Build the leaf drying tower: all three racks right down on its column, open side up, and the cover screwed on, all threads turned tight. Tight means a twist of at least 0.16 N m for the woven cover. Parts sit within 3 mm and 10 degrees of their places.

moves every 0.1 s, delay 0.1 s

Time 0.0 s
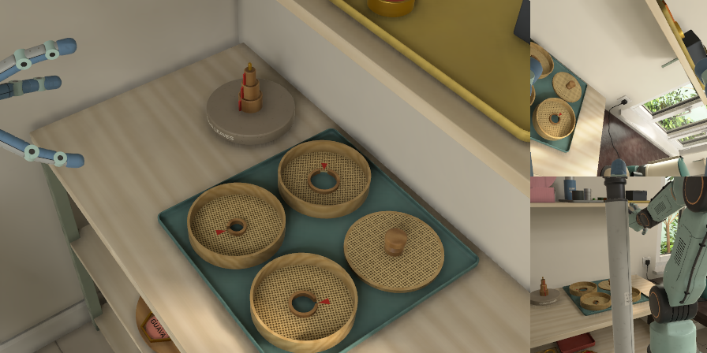C547 R439649427591520537542461418142t500418647i571541647m429541647e302616378

hold
Rt500498499i502501499m498501499
Rt500490495i509505495m491505495
Rt500481488i517510489m482510489
Rt500477483i521512484m479512484
Rt500483485i517510486m483510486
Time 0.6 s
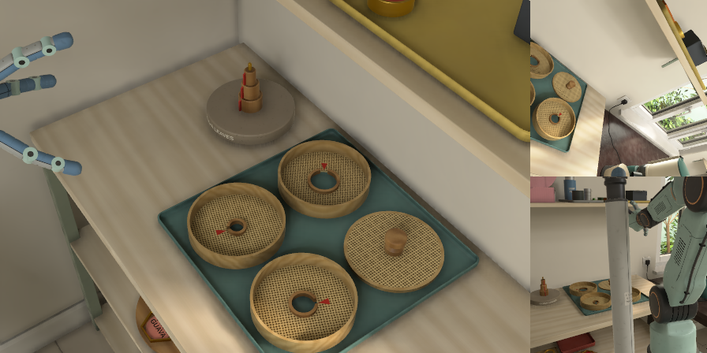C547 R439649427591520537542461418142t500404639i582547640m417548640e302616378

Rt500491491
hold
hold
hold
R500496500
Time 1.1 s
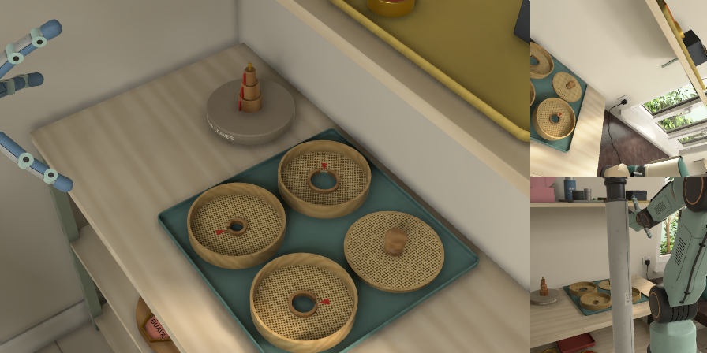C547 R439649427591520537542461418142t500392627i595555629m404555629e302616378

R500488500e500491500
R500481500e500482500
R502479501e501478500
R503486501500500500500e501483500
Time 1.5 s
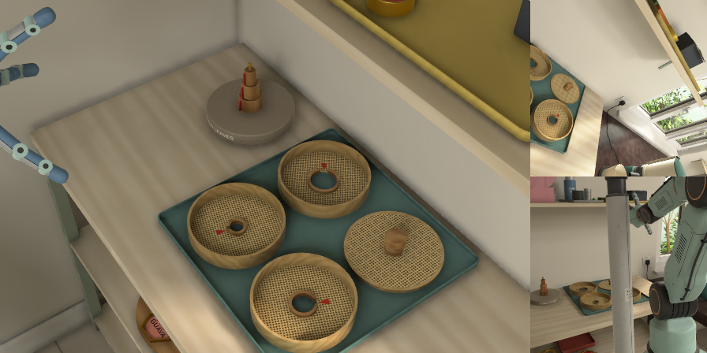C547 R439643427591519537542461418142t500392627i595555629m404555629e301613377

Re500491500
hold
R497501498
R498499499
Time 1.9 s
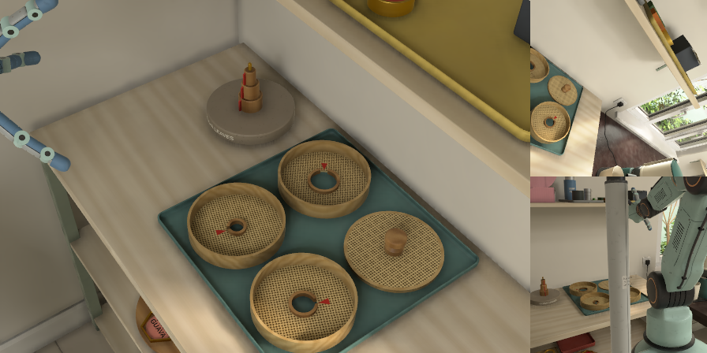C547 R440640427591520537542461418142t500392627i595555629m404555629e302608378

hold
hold
B504501500
B515503500
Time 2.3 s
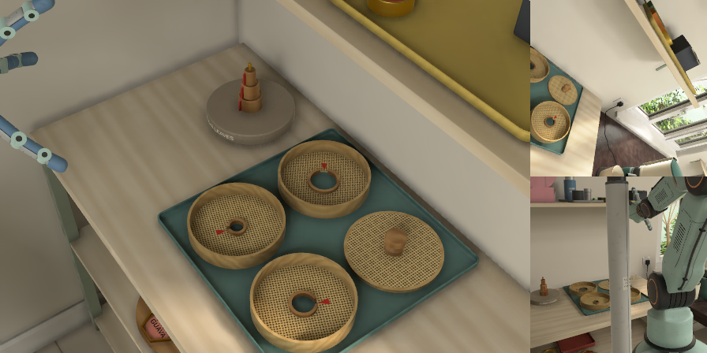C547 R439640427591519537542461418142t500392627i595555629m404555629e301608377

B530506500
R504501505499500501500 B543509500
B552512499
B556513499
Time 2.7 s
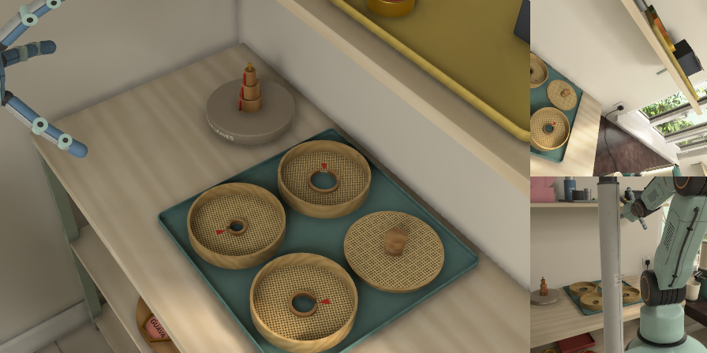C547 R446640435591520537542461418142t500392627i595555629m404555629e309608386

R500500500 B556512500
B553511500
B545510500
B532507500
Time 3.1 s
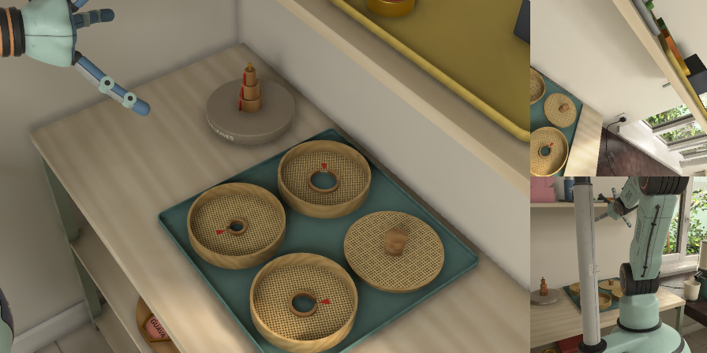C547 R464640454591520537542461418142t500392627i595555629m404555629e326608404

B518504500
hold
hold
hold
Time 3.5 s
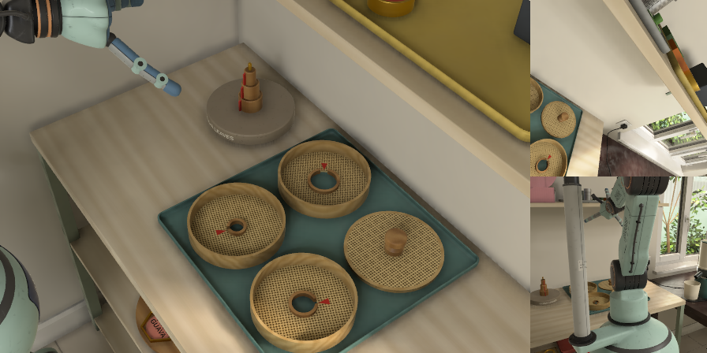C547 R470640461591520536542461418142t500392627i595555629m404555629e332608412

hold
hold
hold
hold
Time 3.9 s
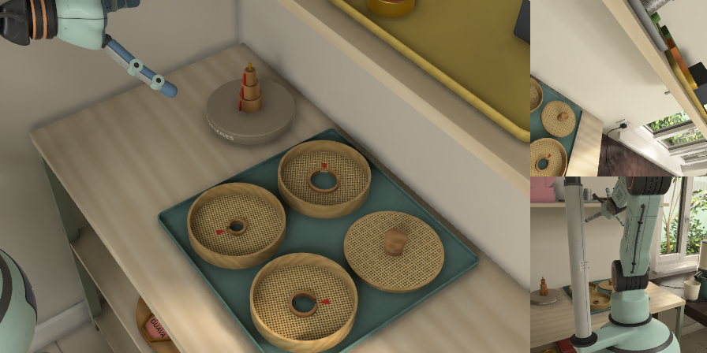C547 R470640461591520537542461418142t500392627i595555629m404555629e332608411

R499508501497499502500t500506505i495497503m505497503
R500519504494498504500t500513511i489493508m512493508
R501530506489497506500i489493508
R501539507484495508500t500511509i489494508m511494508
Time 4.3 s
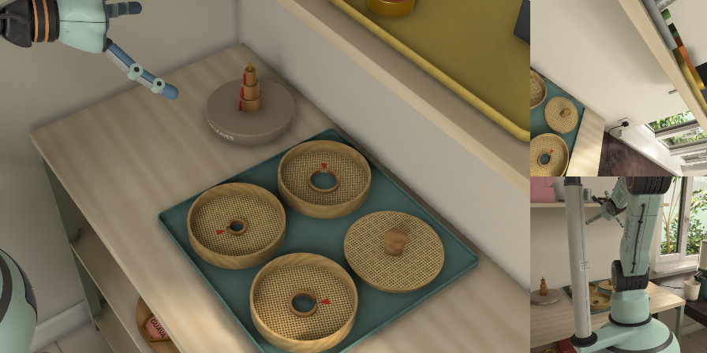C547 R469644461590524537544458420142t500397632i590552633m410552632e333607411

R500548509477493510500t500511508i490494508m511494509
R501552511473490511500t500511507i490495508m509495508
R501553514470486512500t500511506i490495507m510494507
R502555517468483513500t500509503i489494504m512493504
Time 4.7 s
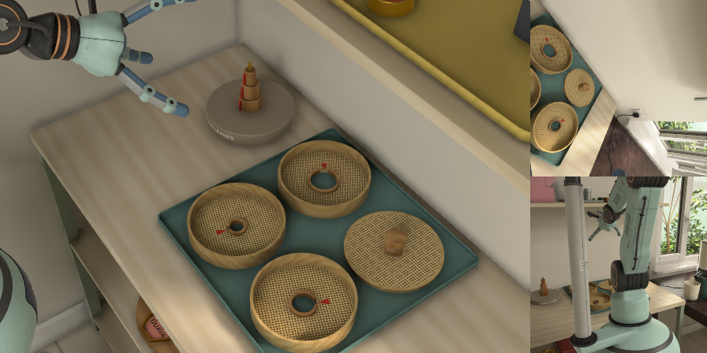C547 R470664465581547534557443441142t500412644i578545642m422545642e344603412

R503554519469480514500t500507501i488493502m513493502
R504553521470478514500t500505500i490494501m509495501
R504551524471476514500t500504500i489494500m511494500
R506549527472474514500t500504500i490494500m510494500
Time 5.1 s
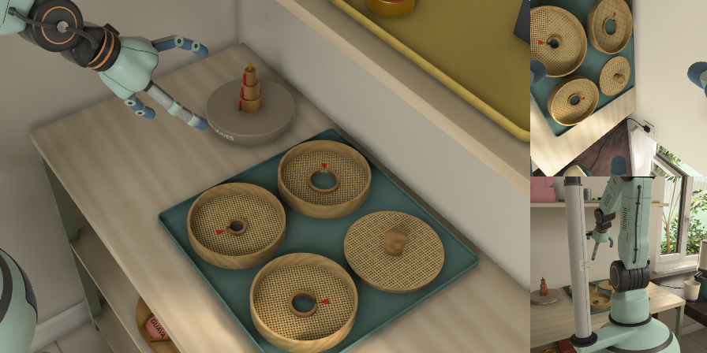C547 R471689472561576524579440491134t500423647i564537647m436537647e367597420

R507548531475472514500t500509500i490494500m510494500
R509546534477471514500t500510500i490494500m510494500
R510543538479470513500t500510500i489494500m511494500
R511540542482469512500t500508500i490494500m510494500
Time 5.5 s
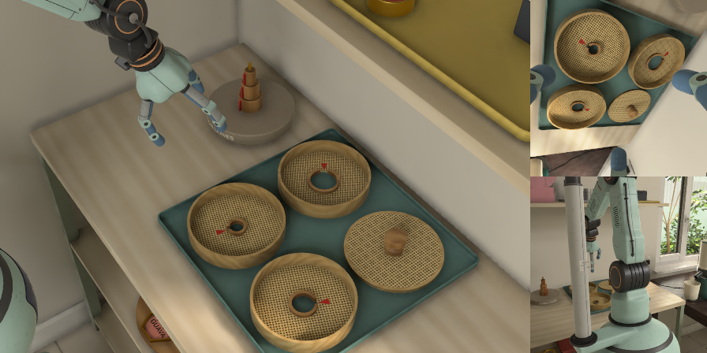C547 R473710485536593510582464544109t500432647i552530647m448530647e394600437

R512535545486469510500t500508500i490494500m510494500
R513530547488469509500t500509500i496497500m504497500
R514524549490469508500t500510500i496498500m504497500
R515520553493468507500t500510500m502499500
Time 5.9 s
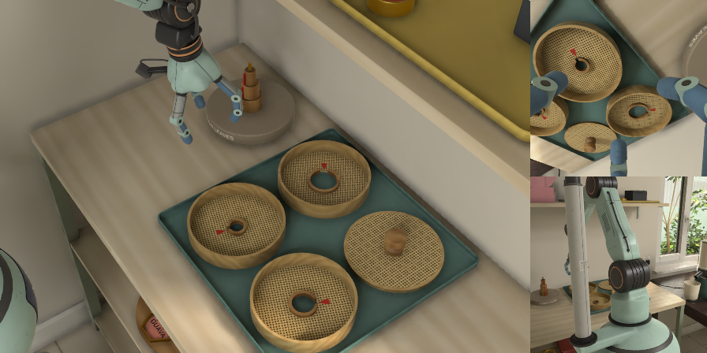C547 R478727504518598499556491583085t500443647i541523647m459523647e414613458

R516515555496468506500t500509500i498499500
R517510555497469505500t500502499i493496499m507496499
R517506555499470504500t500512498i480488495m520489495
R517503554501470503500t500506499i494497499m506497499
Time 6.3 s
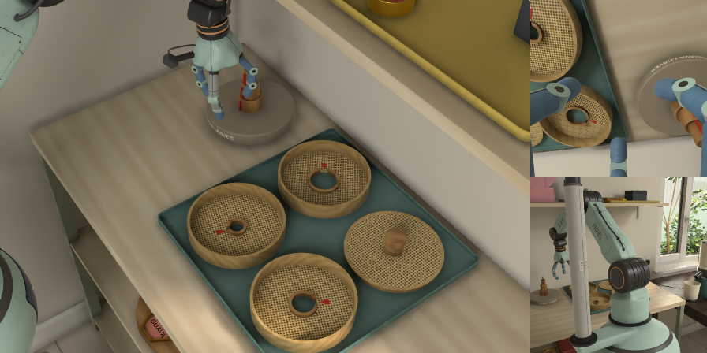C547 R484734527509599495512504599074t500453647i538522646m462522646e425631474

R517501553503472501500t500501500i506504501m494504501
R516500548504476499500t500496501
R513500541505481498500
R510500533505486498500
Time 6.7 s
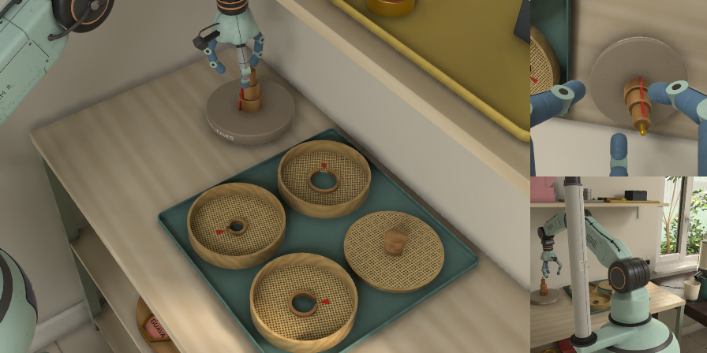C547 R491735550507600500470502595067t500457646i535521646m465521646e431651486

R508499524504491497500
R506500517503495497500i501500500
R503499509
hold
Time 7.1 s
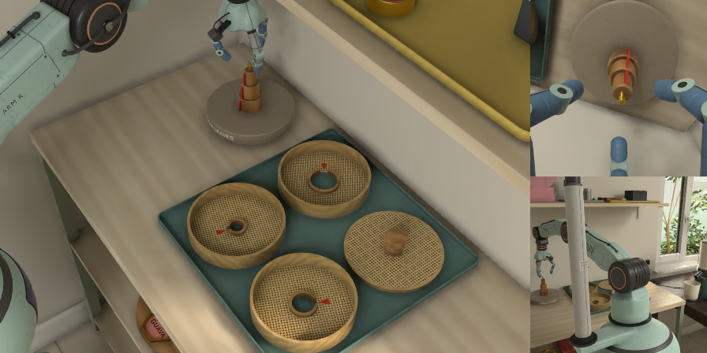C547 R495735561510599506456499590072t500456646i538522646m462522646e433662491

R500499500501500500500
R500500500
hold
R501502500
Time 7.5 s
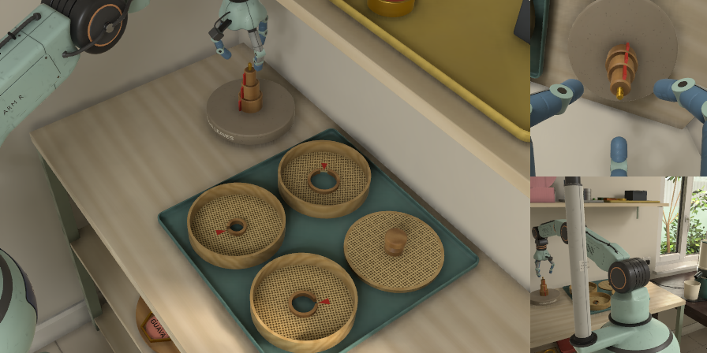C547 R495735562510599507456498590073t500456646i538522646m462522646e433663491

R502509502t500507499i491495499m509495499
R502519504t500503500i497499500m502498500
R501529504t500510498i487493497m513492497
R501534502t500499501i502501501m498501501
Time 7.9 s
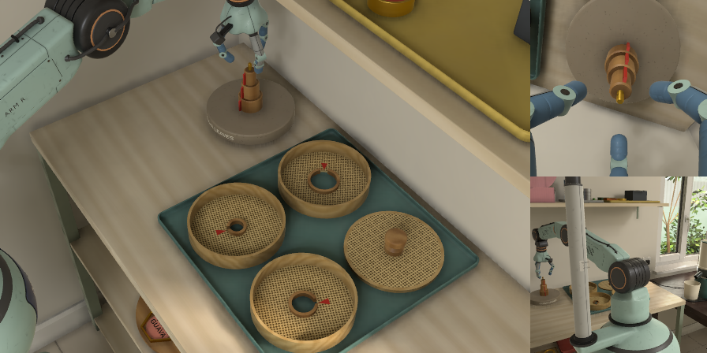C547 R495739562510599507456498590063t500460646i534520646m466520646e433666492

R501535501
R500533500t500498501i502501501m498501501
R500525500t500506499i493496499m507496499
R500519500t500505500i496497500m504498500
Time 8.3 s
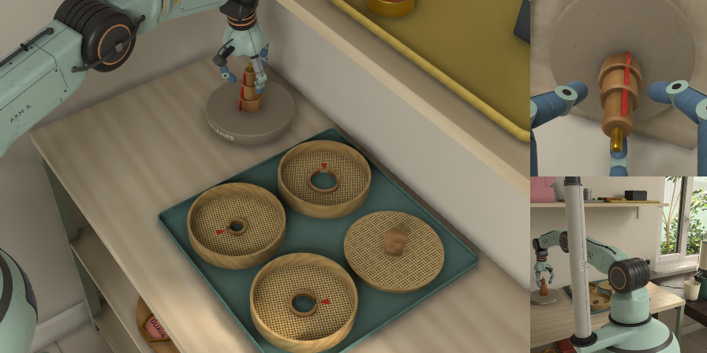C547 R496754563510599507456498590063t500460647i534520647m466520647e434674494

R500511500t500512500i490494500m510494500
R500505500t500511501i491495501m509495501
R500500500t500512500i490494500m510494500
R500499500t500505499i496498499m504498499
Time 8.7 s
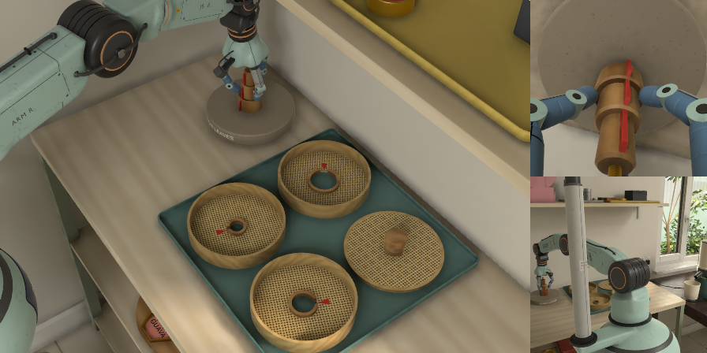C547 R496759563510599507456498590041t500472647i525514647m476514647e435677494

Rt500514493i482489490m516491491
R500500500t500524487i470482480m528484481
R497499498
R493498495i472483482m526485483
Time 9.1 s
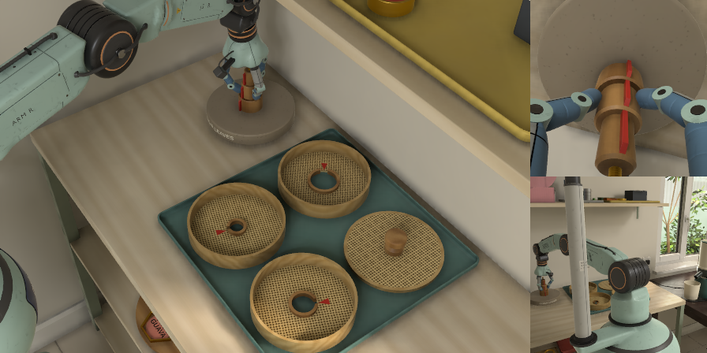C547 R495759563510599507456498590034t500475646i522513646m480512646e435677494

R490498493t500524487i471481480m528483481
R487497492t500526486i469479477m532481477
R486497491t500529483i465478473m536479473
R485497491t500531481i465477471m538479470
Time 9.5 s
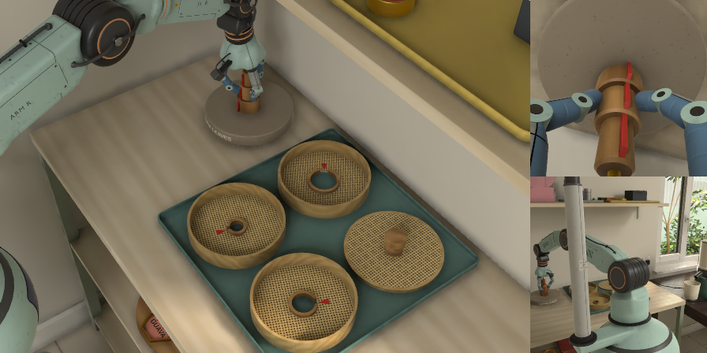C547 R494760561511599508455498590033t500475646i520514645m478512646e434669493

R485497491t500531482
R486497492m538480471
R491497495
R496497498
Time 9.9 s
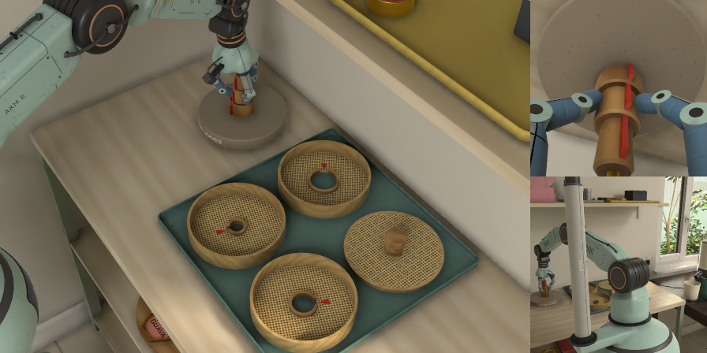C547 R490760559511599508455498590033t500475645i518515645m477511646e432663492

hold
R498497500
hold
hold
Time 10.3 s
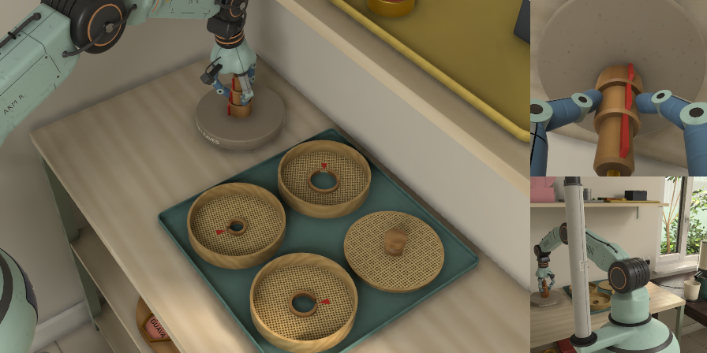C547 R489760558510599507456498590033t500475645i518515645m478511646e432663492

R498496500t500517493i481486489m522489489
R499495500t500499500i499500500m501500500
R499494500t500498500i502501500m498501500
R499492500t500500499i500500499m500500499
R499485499t500499499i501501499m499501499
R500478499500501500500t500497500i503502500m497501500
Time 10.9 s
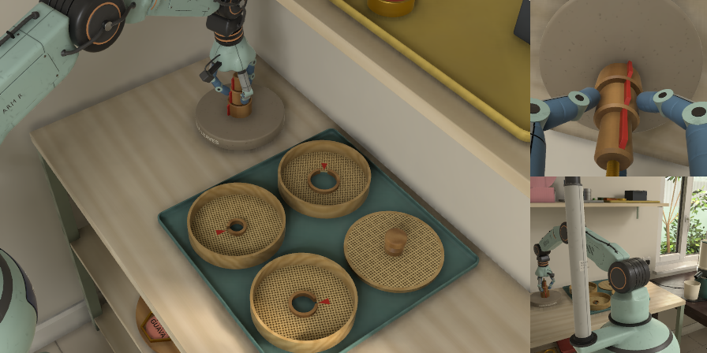C547 R489758559510599507456498590038t500472646i520516646m475512646e432662492

R500468500501507500500t500482500i516507501m485510500
R501461498501514501500t500471501i527512501m476515501
R508464491501526503500t500464501i534516501m470520501
R517472483502538504500t500472500i531516500m472517500
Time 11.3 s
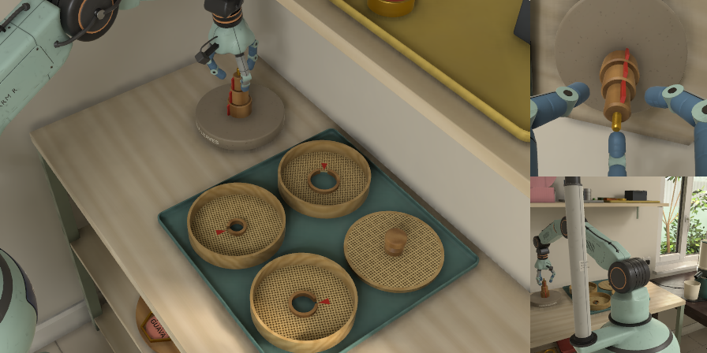C547 R489745558511599507465497594068t500456646i533522647m463520647e430655490

R527483471502545504500t500483500
R536491461502547503500t500491500i510505499m491506499
R540499456502547503500
R542506453502548503500t500498500
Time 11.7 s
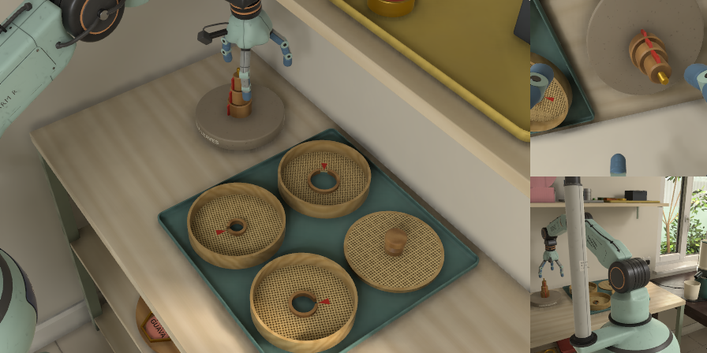C547 R500736546509599505528493596131t500427647i563537647m436536647e435652483

R541517455502548503500
R540525457502548503500
R537529461501547502500
R534531463501547502500
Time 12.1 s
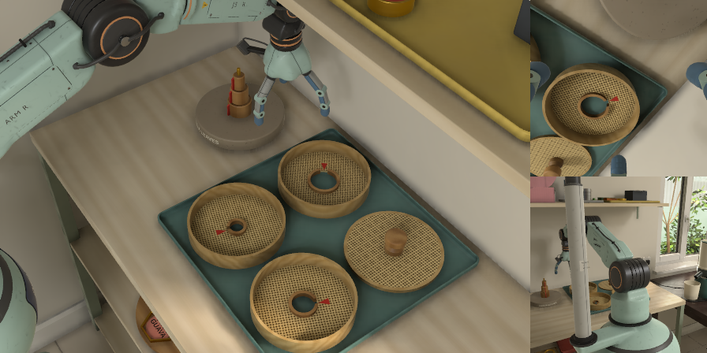C547 R517742527506600503584493553133t500425647i564537647m436537647e445658475

R528528469501543501500
R523522475500537501500
R517517482500525500500
R511512488500513500500
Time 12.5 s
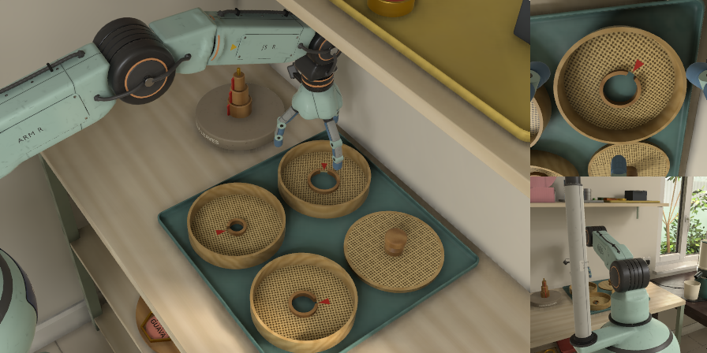C547 R530754512505600501600495492134t500425647i564537647m436537647e454671470

R505505495500505500500
R502502498
hold
hold
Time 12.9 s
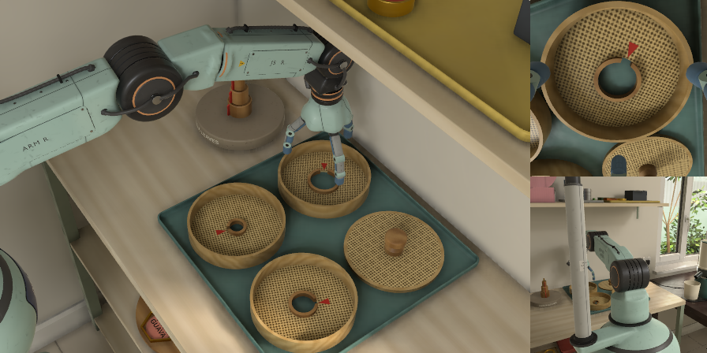C547 R533757509504600500598496479133t500425647i564537647m436537647e456676468

R501510499
R502520498500500499500t500499500i502501500m498501500
R501524498
R500522499t500497500i503502500m497502500
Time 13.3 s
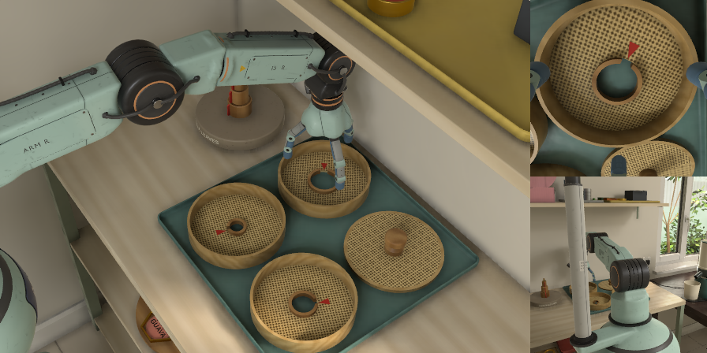C547 R534762509505600500598495479134t500425647i565537647m435538647e456679468

R500520500
R500517500t500497500i503502500m497501500
R495511500500500502500i502501500
R491506500500500505500t500495499i504502499m496502499
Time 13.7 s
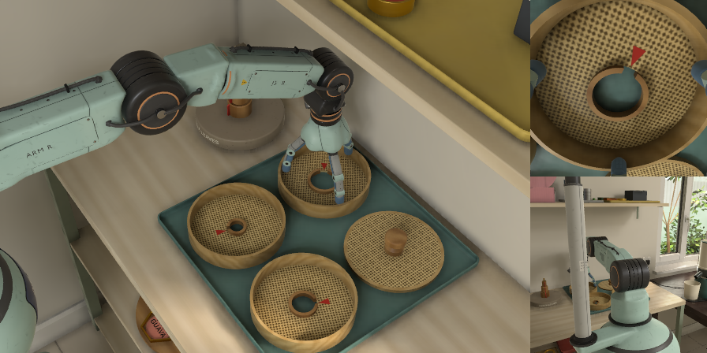C547 R534770508505600500598495479142t500421647i568540647m432540647e457684468

R494503500
R500502500m497502499
R501502500t500498499
R501503500i502501499
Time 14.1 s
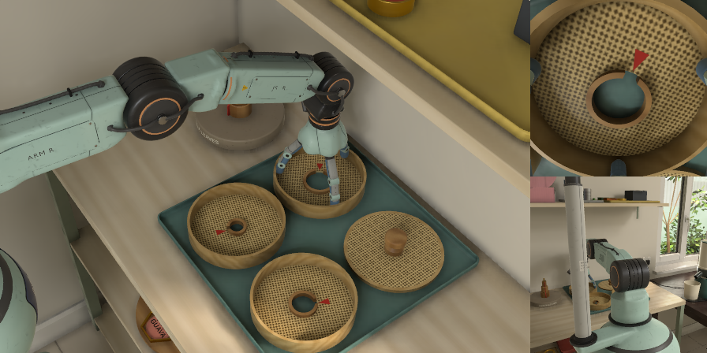C547 R531772508501600500598499479142t500417646i571541646m429541646e457687468

R500501500t500497498m498502498
R500498500m497502498
R500495500i503502498
R500493500i504503498
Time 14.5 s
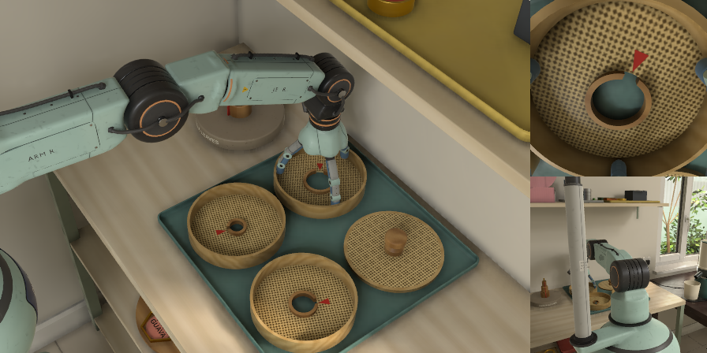C547 R531772508501600500598499479142t500417646i571541646m429541646e457687468

R500489500t500497499m496502498
R500485500t500496499m496503498
R500481500i505503498
R500480499i505504498m495503498
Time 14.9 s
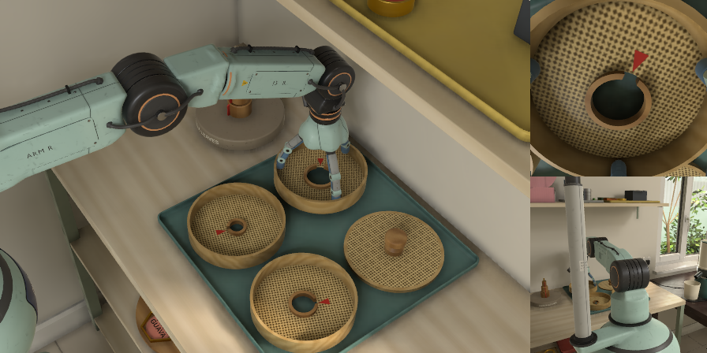C547 R531768508501600500598499479142t500417646i571541646m429541646e457683468

R500486500t500496498i505504497
Ri506504497
Rt500495497m495503497
Ri507504496
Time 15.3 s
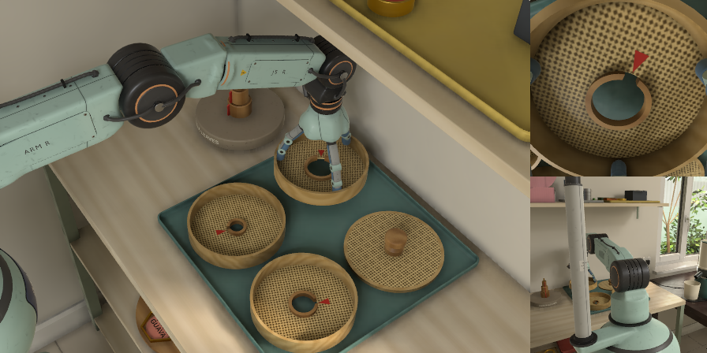C547 R531762508501600500598499479142t500417646i571541647m428542646e456680468

R499498501500499500500t500494497m494503497
R495492505500494500500i507505496
R490484511500487500500t500495498
R485476518500475500500i508505495m493504496
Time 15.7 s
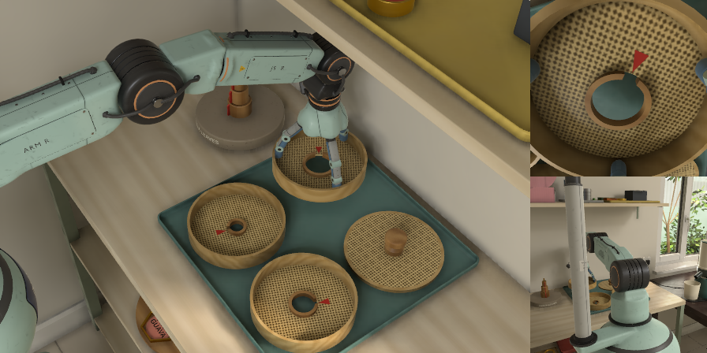C547 R530760510501600500599499486142t500417645i571541646m428541646e456678468

R480469522500464500500t500496499
R477464526500457501500t500497499i509506495
R475462528500455501500t500498499
R474463530500454500500t500498499m492504496
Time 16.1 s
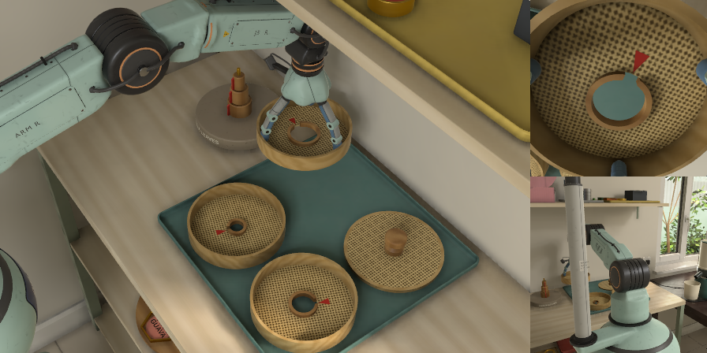C547 R521746520501600500592499539142t500418646i571542646m428542646e451667473

R472465532500454500500i510505495
R471473533500455501500t500498499
R470480536500454501500t500498500
R467489538500453500500i511504495m491502496
